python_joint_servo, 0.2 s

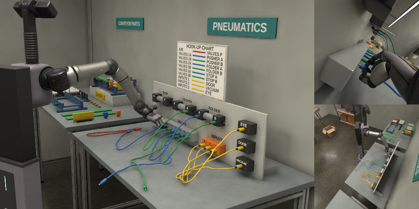R joints 106 24 -9 73 95 60 -12, 466 -532 904, 13 -53 -84, -49 -77 41, 1, tips 14 29 90, 15 49 92, 6 37 53, -8 36 47. Torso joints 825. Base. Camera -1214 -1453 1488, 84 49 -23, 50 -87 1
arm.servo_j([1.854, 0.413, -0.154, 1.275, 1.650, 1.055, -0.213])
arm.gripper.move(0.001)
arm.move_thumb(0.014, 0.029, 0.090)
arm.move_index(0.015, 0.049, 0.092)
arm.move_middle(0.006, 0.037, 0.053)
arm.move_ring(-0.008, 0.036, 0.047)
torso.move(0.825)
base.move(0.000, 0.000, 0.000)

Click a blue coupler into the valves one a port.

arm.servo_j([1.844, 0.414, -0.148, 1.254, 1.655, 1.057, -0.228])
arm.gripper.move(0.000)
arm.move_thumb(0.018, 0.051, 0.075)
arm.move_index(0.020, 0.027, 0.075)
